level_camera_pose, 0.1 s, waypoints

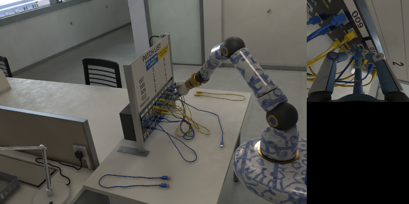R 1 752 1464, -75 55 36, 12 -43 90, 5, tips 0 -14 145, 3 1 140, -12 8 146. Base. Camera 938, -6 47 88, 99 12 0
R500688616425555536512457590005t500500500i500500500m500500500 B500500500

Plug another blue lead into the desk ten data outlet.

R498688617425555536512457590000t499515492i497497498m515483487
